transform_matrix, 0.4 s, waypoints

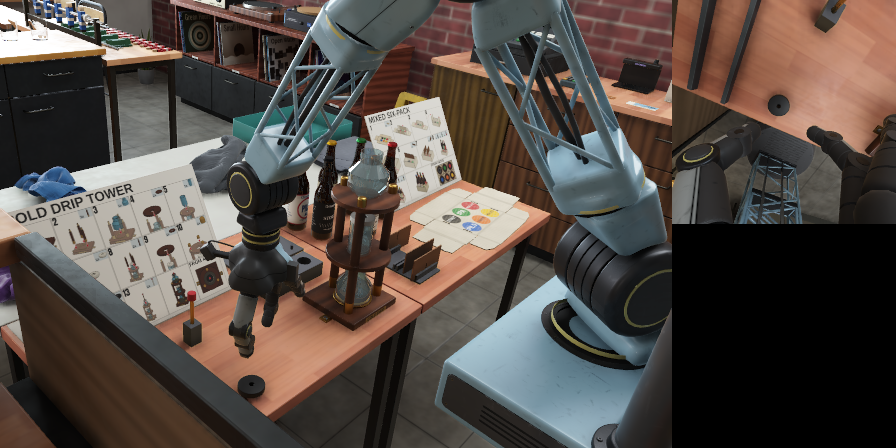R 515 257 132, -1 -1 -100, 44 -90 1, 62, tips 0 -44 175, 30 125 157, 0 42 178, -30 124 157. Base. Camera -95 791 772, 58 -67 -46, -72 -69 10
matrix: 0.898 0.440 -0.005 0.515 0.440 -0.898 -0.009 0.257 -0.008 0.006 -1.000 0.132; gripper: 0.062; thumb: 0.000 -0.044 0.175; index: 0.030 0.125 0.157; middle: 0.000 0.042 0.178; ring: -0.030 0.124 0.157
base: 0.000 0.000 0.000

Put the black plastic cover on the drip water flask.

matrix: 0.898 0.440 0.001 0.513 0.440 -0.898 0.011 0.267 0.006 -0.009 -1.000 0.042; gripper: 0.063; thumb: 0.000 -0.044 0.176; index: 0.030 0.124 0.157; middle: 0.000 0.041 0.178
